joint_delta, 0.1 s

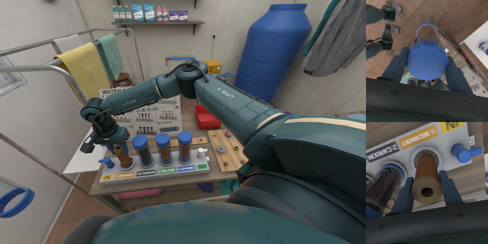R joints 94 9 -107 78 -82 74 -78, 488 0 138, 0 1 -100, 57 82 0, 39. L joints 124 52 -98 109 -64 101 151, 392 223 378, 0 0 -100, 100 6 0, 57. Torso joints 471. Base. Head -35 42. Camera 98 -48 565, 61 -42 -67, -57 -82 0

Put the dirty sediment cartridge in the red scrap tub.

R515505510509508510502491 L501501500501500500500490 B500500500
